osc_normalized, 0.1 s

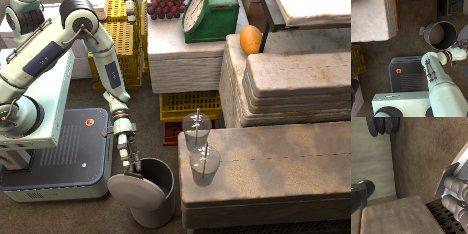R 475 -362 666, 17 -93 -32, 9 34 -94, 102, tips 0 -63 177, 15 60 178, -15 62 178. L 532 1 1097, 0 0 -100, 0 -100 0, 152, tips 0 92 177, 15 -91 178, -15 -91 178. Camera 632 -864 1649, 2 58 -81, 100 -6 -2

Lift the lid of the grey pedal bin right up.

[-0.025, -0.078, 0.006, -0.016, 0.005, -0.007, -0.32, 0.000, 0.000, 0.000, 0.000, 0.000, 0.000, 0.000, 0.000, 0.000, 0.000, 0.000, 0.000, 0.000, 0.000, 0.000, -1.00, 0.000, 0.000, 0.000, 0.000, 0.000, 0.000, 0.000, 0.000, 0.000]
